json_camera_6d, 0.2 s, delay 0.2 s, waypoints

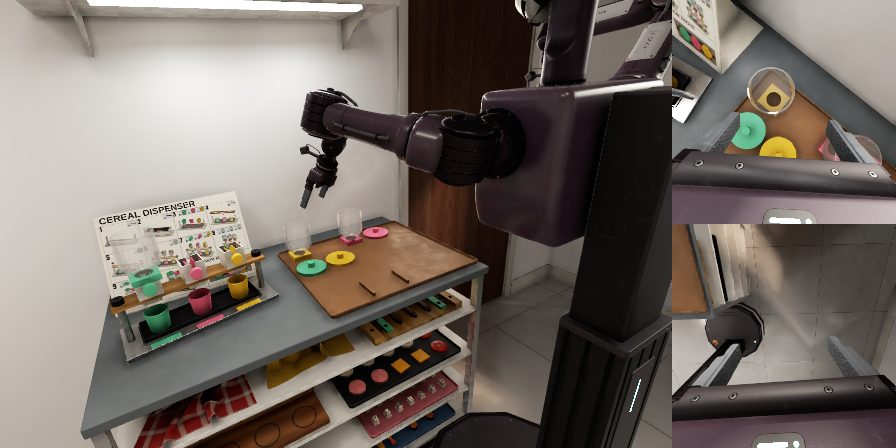R 703 -338 1113, 8 93 36, 85 -25 46, 110. L -77 -86 1151, -34 78 53, 47 -35 81, 109. Base. Camera 1355, -8 -93 -36
{"right": {"position": [0.703, -0.338, 1.113], "rotation": [-0.514, -0.274, 0.813, 0.854, -0.250, 0.456], "gripper": 0.110}, "left": {"position": [-0.077, -0.086, 1.151], "rotation": [-0.815, -0.526, 0.245, 0.469, -0.350, 0.811], "gripper": 0.109}, "base": [0.000, 0.000, 0.000]}

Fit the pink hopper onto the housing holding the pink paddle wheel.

{"right": {"position": [0.704, -0.337, 1.114], "rotation": [-0.512, -0.272, 0.814, 0.855, -0.251, 0.454], "gripper": 0.110}, "left": {"position": [-0.003, -0.091, 1.220], "rotation": [-0.813, -0.527, 0.249, 0.474, -0.349, 0.809], "gripper": 0.109}, "base": [0.000, 0.000, 0.000]}
